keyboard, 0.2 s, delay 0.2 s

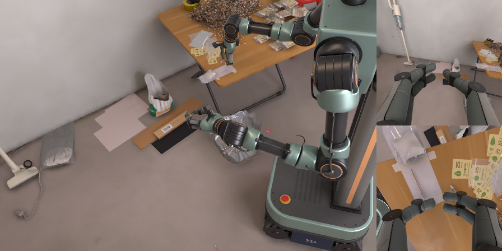R 65 1270 1532, -15 98 14, -21 -17 96, 12, tips 0 -15 129, 12 14 131, -12 14 131. L -88 1082 1006, -63 31 71, 75 1 66, 13, tips 0 16 145, 12 -15 146, -12 -14 147. Camera 1853, -7 75 66, 100 10 0

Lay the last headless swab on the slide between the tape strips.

R> d14 r3 w40 k2 e14 j6
